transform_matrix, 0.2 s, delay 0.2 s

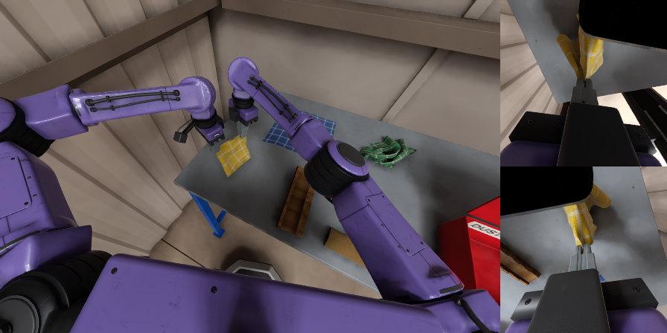R 573 108 131, -6 5 -100, 67 74 0, 3. L 486 189 133, 3 -2 -100, -67 -74 0, 2. Base. Head 9 56. Camera 121 11 600, 55 8 -83, 15 -99 0
right matrix: -0.739 0.671 -0.056 0.573 0.669 0.741 0.047 0.108 0.073 -0.003 -0.997 0.131; gripper: 0.003
left matrix: 0.737 -0.675 0.030 0.486 -0.674 -0.738 -0.022 0.189 0.037 -0.004 -0.999 0.133; gripper: 0.002
base: 0.000 0.000 0.000
head: 0.151 0.978

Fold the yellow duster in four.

right matrix: -0.737 0.675 -0.045 0.578 0.673 0.738 0.049 0.112 0.066 0.006 -0.998 0.144
left matrix: 0.738 -0.674 0.030 0.492 -0.674 -0.738 -0.022 0.195 0.037 -0.004 -0.999 0.148; gripper: 0.003
head: 0.151 0.976
